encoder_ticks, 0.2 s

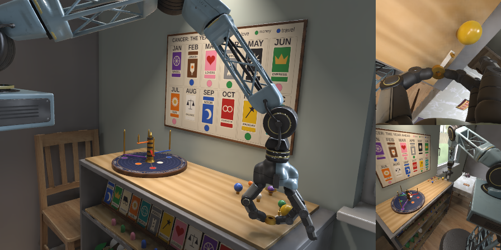R joints 32 63 -26 89 39 38 -9, 534 -557 926, 0 0 -100, 36 -93 0, 22, tips 0 -24 157, 30 102 173, 0 21 159, -30 103 173. Torso joints 716. Camera -181 -782 1301, 80 58 -16, 59 -80 5
2414,2765,1754,3057,2494,2477,1948,22,0,-24,157,30,102,173,0,21,159,-30,103,173,716

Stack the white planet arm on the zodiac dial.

2412,2759,1751,3059,2490,2484,1951,7,0,-7,148,30,97,175,0,-6,142,-30,98,175,716
